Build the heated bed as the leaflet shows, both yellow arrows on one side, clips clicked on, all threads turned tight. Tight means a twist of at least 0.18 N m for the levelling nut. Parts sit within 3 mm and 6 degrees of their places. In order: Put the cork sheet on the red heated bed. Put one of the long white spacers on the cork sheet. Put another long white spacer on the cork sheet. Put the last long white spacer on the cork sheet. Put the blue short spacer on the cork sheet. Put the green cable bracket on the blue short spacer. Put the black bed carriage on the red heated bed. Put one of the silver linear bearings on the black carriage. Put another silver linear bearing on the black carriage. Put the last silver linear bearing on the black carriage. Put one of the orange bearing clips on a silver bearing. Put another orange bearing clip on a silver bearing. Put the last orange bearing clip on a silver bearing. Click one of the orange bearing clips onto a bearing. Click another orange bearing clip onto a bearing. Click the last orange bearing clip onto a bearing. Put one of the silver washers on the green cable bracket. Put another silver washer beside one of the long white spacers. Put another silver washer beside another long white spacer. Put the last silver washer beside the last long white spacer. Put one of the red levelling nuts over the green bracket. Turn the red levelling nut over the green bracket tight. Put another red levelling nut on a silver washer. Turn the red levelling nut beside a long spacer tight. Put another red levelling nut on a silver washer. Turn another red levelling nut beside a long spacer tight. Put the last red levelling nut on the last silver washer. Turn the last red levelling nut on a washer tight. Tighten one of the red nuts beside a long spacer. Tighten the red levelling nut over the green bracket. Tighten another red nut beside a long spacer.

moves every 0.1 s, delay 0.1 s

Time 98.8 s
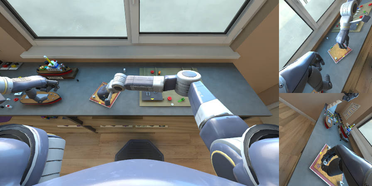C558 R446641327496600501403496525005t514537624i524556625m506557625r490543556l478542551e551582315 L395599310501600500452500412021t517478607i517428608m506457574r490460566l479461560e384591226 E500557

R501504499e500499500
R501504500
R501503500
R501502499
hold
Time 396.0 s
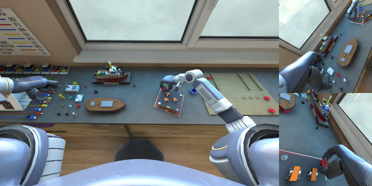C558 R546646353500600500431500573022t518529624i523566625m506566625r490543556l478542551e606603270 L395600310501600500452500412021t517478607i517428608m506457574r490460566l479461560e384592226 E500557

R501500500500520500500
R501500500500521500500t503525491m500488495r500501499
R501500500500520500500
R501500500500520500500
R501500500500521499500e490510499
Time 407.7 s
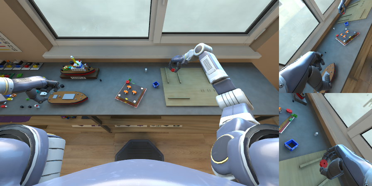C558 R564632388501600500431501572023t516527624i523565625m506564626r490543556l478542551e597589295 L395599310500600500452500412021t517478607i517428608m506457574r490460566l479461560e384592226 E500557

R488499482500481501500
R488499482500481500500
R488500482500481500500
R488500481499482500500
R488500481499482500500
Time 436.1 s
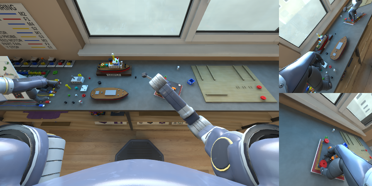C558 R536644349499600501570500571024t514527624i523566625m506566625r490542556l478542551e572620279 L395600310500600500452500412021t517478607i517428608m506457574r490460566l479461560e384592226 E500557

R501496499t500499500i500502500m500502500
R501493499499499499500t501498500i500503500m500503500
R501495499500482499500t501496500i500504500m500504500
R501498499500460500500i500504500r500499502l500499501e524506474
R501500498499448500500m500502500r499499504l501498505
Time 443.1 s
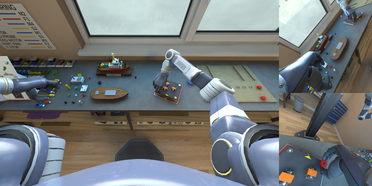C558 R536644349500600501434501425024t515527624i524566625m506566625r490541564l479539558e584588304 L395600310501600500452500412021t517478607i517428608m506457574r490460566l479461560e384592225 E500557

R502500499500553500500t501506499i499498500r500500497
R501500499500555500500t501507499i500497500m500496499r500500497l500500498e531526457
R501500499500555501500t502508498i499496499l500500498
R501500499500555501500t502509498i499495499m500495498r500500497l500501498
R501500499500555500500m499494498r500500497l501501498e510524457
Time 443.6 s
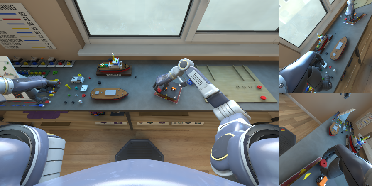C558 R536644349500600500401500516023t514529624i524567625m507567625r490541560l479539555e599602282 L395599310501600500452500412021t517478607i517428608m506457574r490460566l479461560e384592226 E500557

R500500499500554500500l500501498
R500500499500553500500r500501498l500501498
R500500499500553500500
R501500500500554500500
R501500500500555500500r499501499l500501499
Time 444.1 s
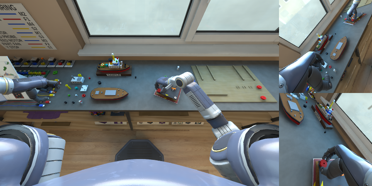C558 R536644349500600500461500592023t515528624i523566625m506566625r491541557l479541552e593616267 L395600310500600500452500412021t517478607i517428608m506457574r490460566l479461560e384592226 E500557

R501500500500555500500
R501500500500556499500e468509521
R501500500500556499500m500496499r500501499
R502500500500556499500t501509498e468495539
R502499499499543499500t501505499i500498499m500499499
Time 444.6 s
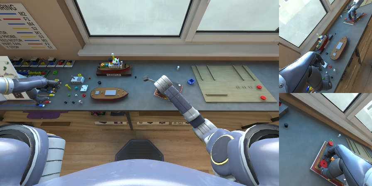C558 R536644350499600501559500581023t514527624i523565625m506565625r490543556l478542551e576620277 L395600310500600500452500412021t517478607i517428608m506457574r490460566l479461560e384592226 E500557

R501498499499521499500t500501500i500501500m500501500r500499500
R502497499t501499500i500502500m500502500
R502493499500499499500t501497500i500503500m500503500
R501493499500484499500t501497500i500504500m500504500
R500497499499462500500t500497500r500499502l500499501e523503478
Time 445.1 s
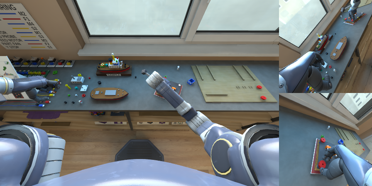C558 R536642350500600501570499571028t515525624i523568625m506568625r490542556l478542551e572619282 L395599310500600500452500412021t517478607i517428608m506457574r490460566l479461560e384592226 E500557

R501500499499449500500m500502500l501498503
R501500498500445500500t500499500i500501500r500499506l501497504e531500468
R500500498500444500500m500501500r500499504l501499505
R501499499500444501500
R501500500500445501500r500500502l500500503e535478500
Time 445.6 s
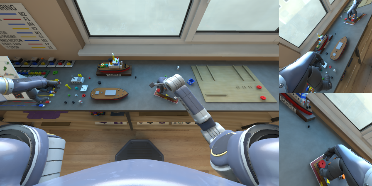C558 R536642349501600500482501598033t515523624i524571625m506571625r490540562l479539556e587619269 L395600310501600500452500412021t517478607i517428608m506457574r490460566l479461560e384592226 E500557

R501500500500446501500r500500502
R501500499500447501500r500500502l500500502
R501499499500447501500r500500502
R501499500500447501500r500500502
R500498500500446501500
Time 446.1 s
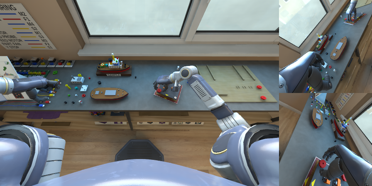C558 R536643349501600500407501537033t515523624i524571625m506571625r490540565l478539559e600605276 L395600310500600500452500412021t517478607i517428608m506457574r490460566l479461560e384592226 E500557

R499498500500445501500
R500499500500444500500
R500499499500444500500e471470546
R500499499500445500500
R501499499500455500500
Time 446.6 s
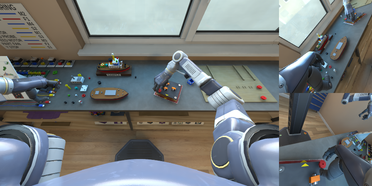C558 R536642349500600500427500431033t515523624i524571625m506571625r490540566l479539559e587588303 L395599310500600500452500412021t517478607i517428608m506457574r490460566l479461560e384592226 E500557

R500499499500477501500
hold
R502500499501500500500
hold
hold
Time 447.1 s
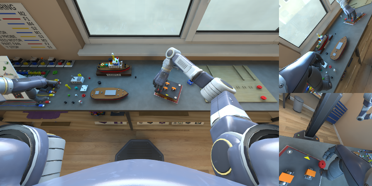C558 R536642349500600500443500418033t515523624i524571625m506571625r490540566l479539559e582586307 L395599310500600500452500412021t517478607i517428608m506457574r490460566l479461560e384592226 E500557

R500504499500499500500t500505500i500496500m501495500
R501508499500498499500
R501506499500500499500t500505500i500496500m500495500
R501502499500505500500i500499500m500499500
R501500499500524500500t501507498i500498499m500498499r500501499l500500499e518508486
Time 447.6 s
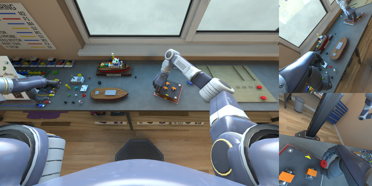C558 R536644349501600500443500418026t515526625i524567625m506567625r490540566l479539559e582587307 L395599310501600500452500412021t517478607i517428608m506457574r490460566l479461560e384592226 E500557

R501500499500544500500t501511497i499496499m500496498r500500497l501500497
R502500499500554501500e535525460
R501499499501556501500i499495499m500494498r500500497
R501499499501556500500t502509498r500500497l500500498e525526453
R501500499500555500500l500500498
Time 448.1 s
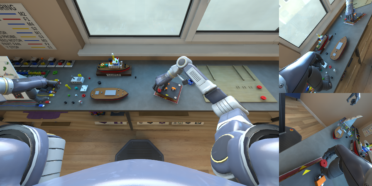C558 R536645349501600500400501500023t514529624i524567625m507567625r490540562l479540556e598600286 L395599310501600500452500412021t517478607i517428608m506457574r490460566l479461560e384592226 E500557

R501500499500554500500i499494499r500500497l500500498
R501500499500554500500r500500497l500501498
R500500499500553500500
R500499500500553500500r500501498l500501498
R501499500501554500500
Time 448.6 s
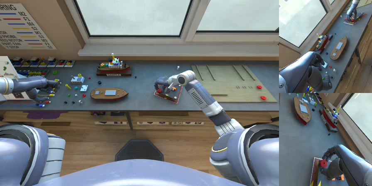C558 R536645349501600499438501579023t515528624i523566625m507566625r491540558l479540553e598610270 L395599310501600500452500412021t517478607i517428608m506457574r490460566l479461560e384592226 E500557

R501499500501555500500
R501499500500556500500m499496499r499501499l500501499e466515511
R501500500500556499500
R502500500500556499500e468500534
R502499500500555499500t501510498i500497499m500497499r500501499
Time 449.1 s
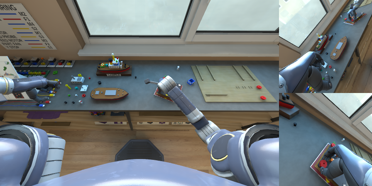C558 R536645349499600500536500593023t514528624i523566625m506565625r490541557l478542552e582621271 L395600310500600500452500412021t517478607i517428608m506457574r490460566l479461560e384592226 E500557

R502499500500538499500t501504499i500499499m500499499
R502498499499517499500t501500500i500501500m500501500r500499500
R503496499t502498500i500503500m500502500r500499501
R502493499499498499500t501497500i500504500m500503500
R501494499500480500500t500497500i500504500m500504500e514499492
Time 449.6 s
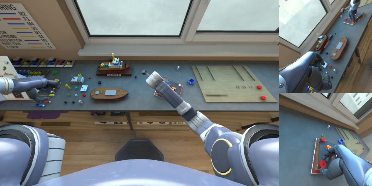C558 R537643350500600500573500568027t514525624i524567625m506567625r490541557l478542551e572619282 L395599310500600500452500412021t517478607i517428608m506457574r490460566l479461560e384592226 E500557

R500498499499458500500t500497500r500500502l500499501e527503475
R501500499499447500500m500502500r500498503l501498505
R501499498500445500500t501499500i500501500r500499505l500499504e531499470
R500499498501444500500l500499502
R500500499500444501500l501498503
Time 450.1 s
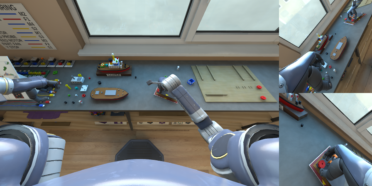C558 R536642349501600500489500599033t515522624i524571625m506571625r490540562l478540555e588618268 L395600310501600500452500412021t517478607i517428608m506457574r490460566l479461560e384592226 E500557

R501500500500445501500r500500502l501499503e535475503
R501500500500446501500r500500502l501500504
R502500500500447501500r500500502l500500502
R501499500500447501500r500500502l500500501
R500498500500446501500m500501500
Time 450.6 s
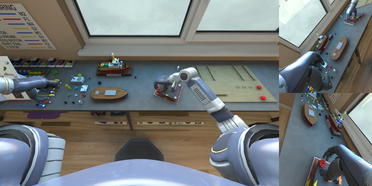C558 R536643349501600500410501543034t515522624i524571625m506571625r490540565l479539559e601604277 L395600310500600500452500412021t517478607i517428608m506457574r490460566l479461560e384592226 E500557

R500498500500445501500r500501502
R500498499500445500500
R500499499500445500500
R500499499500445500500e468472546
R500499499500445500500t500501500
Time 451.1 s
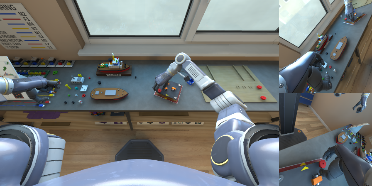C558 R536642349501600500412501453034t515522624i524571625m506572625r490541566l479539559e594594295 L395600310500600500452500412021t517478607i517428608m506457574r490460566l479461560e384592226 E500557

R500502500500458501500t500505500i500496500m500496500
R500507499500480500500
R502507499t500505500m500496500
R502503499500501500500t500501499i500501500m500500501
R501501499500516500500t500505499i500499500m500499500r500500498l500500499e512504492
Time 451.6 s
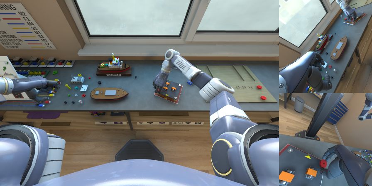C558 R536644349500600500444500417026t515527624i524567625m506568625r490541566l479539559e582586307 L395600310501600500452500412021t517478607i517428608m506457574r490460566l479461560e384592226 E500557

R501501499500538500500t501509498i499497500m500497499r500500497l501500497
R501500498501551500500t501508499r500500497
R501499498501555500500t502507498r500500497l501501497e534526456
R501499498500556501500t503508498i500496499m500497499r500500497l501500497
R501500499500556501500t504509498r500500497l500500498
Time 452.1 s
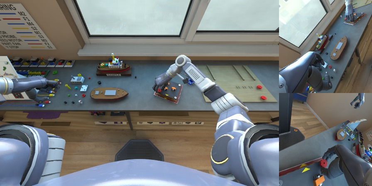C558 R536645349501600500400501491024t513529624i523568626m506568625r490540562l479539555e597598288 L395599310500600500452500412021t517478607i517428608m506457574r490460566l479461560e384592226 E500557

R500500499500556500500m500496498r500500497l500500498e513523456
R500499499501555500500t505510498i499494498m500494498r500500497l500500498
R500499499501553500500l500501498
R500499500501551500500r500501497
R500499500501552500500
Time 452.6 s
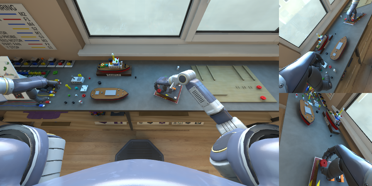C558 R536645349501600499432501573022t514529624i524567625m507567625r490540558l479540553e600608272 L395600310501600500452500412021t517478607i517428608m506457574r490460566l479461560e384592226 E500557

R500498500501554500500l500501499
R499498499501547501500t503506499i499497500m500498500
R499498499501527500500t502501500i500499500m500501500r500500501l500500501
R499497499500509500500t502499500i500501500m500503500l500499501
R500494499t502497500i500502499m500505500e503496508
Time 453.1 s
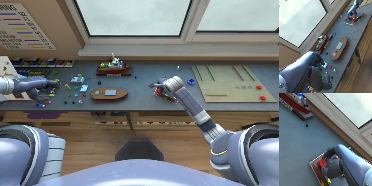C558 R536644350500600501498499600023t511528624i524568625m507565624r491541557l478541552e587619267 L395600310500600500452500412021t517478607i517428608m506457574r490460566l479461560e384592226 E500557

R501493499499491499500t502496500i500504500m500505501
R501496499499472499500t501494500i500504500m500505500r500500502l501500502
R501499499500456500500t502495500m500503500r500499504l500500503
R502500499500451500500m500502500l500499503
R502500499500450500500m500501501l500500502
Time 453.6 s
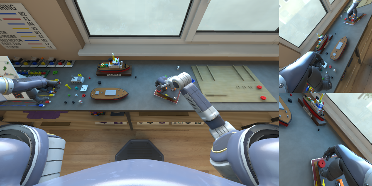C558 R536642349501600500446501584035t514522624i524572625m507572624r491540561l478540555e597612269 L395600310501600500452500412021t517478607i517428608m506457574r490460566l479461560e384592226 E500557

R501499500500450501500r500500502l500500502
R500499500500450501500i500501500
R500499500500450501500r500500502l500500502
R500499499500458501500r499500502
R500498499500477501500l501500502
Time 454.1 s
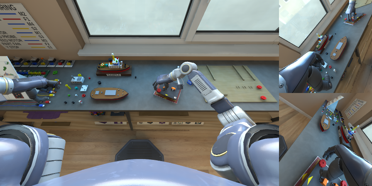C558 R536642349500600500401500511036t515522624i524573625m507573625r490540564l478540558e600600284 L395600310500600500452500412021t517478607i517428608m506457574r490460566l479461560e384592226 E500557

Rr500500502
hold
Rr500500501
hold
hold
R500503500500498500500
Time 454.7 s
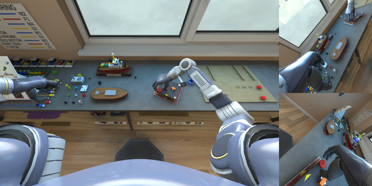C558 R536642349500600500400500505036t515521624i524573625m507573625r490540566l479540559e599599285 L395600310500600500452500412021t517478607i517428608m506457574r490460566l479461560e384592226 E500557

R498505500500495500500t500501501i500499501m500499500
R498506499500494500500t501502500i499500500m500498499e498497505
R500506499t500501500i500499500m500498500
R501505499501498500500t500502500i500498500
R500503499t500506500i500496500m500498500r500500499l500500499
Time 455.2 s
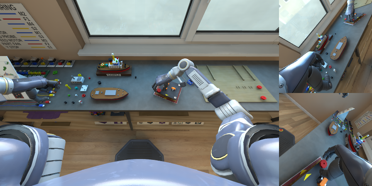C558 R536645350500600500400500498034t515523624i524572625m507571625r490540566l479540559e598598287 L395600310501600500452500412021t517478607i517428608m506457574r490460566l479461560e384592226 E500557

R500501499500500500500t500499500i500499500m499500500r500500501l500499500
Rt500504499i500498499m500497499r500500499
Rt500499500i500499500m500499500r500500501
Rt500501500m500498500
Rt500498501i500497501m500496501
Ri500496500
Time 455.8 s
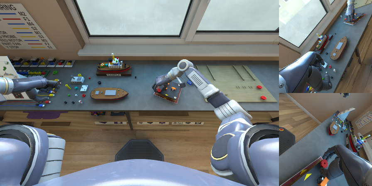C558 R535646350500600500400500497028t515525624i524568625m506568625r490540566l479539559e598599287 L395600310500600500452500412021t517478607i517428608m506457574r490460566l479461560e384592226 E500557

Rt500501500i500499500m500499500
Rt501507499i500498499m500498499r500500499l500501499
Rt501511498i499497499m500497498r500500497l501501498
Rt501512497i499495499m500495498l501500497
R501500499500501500500r500500497l501500497
R501500499500502500500i499494499m500494498r500500497
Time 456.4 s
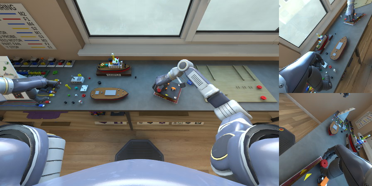C558 R536646350500600500400500497023t515528624i523566625m506566625r490540564l479539557e598599287 L395600310500600500452500412021t517478607i517428608m506457574r490460566l479461560e384592226 E500557

R500501499500503500500r500500497l501500498
R500501499500505500500r500500497l500500498
R501501499500513500500
R501501499500523500500t502511498r500501497l500500498
R501501500500529500500
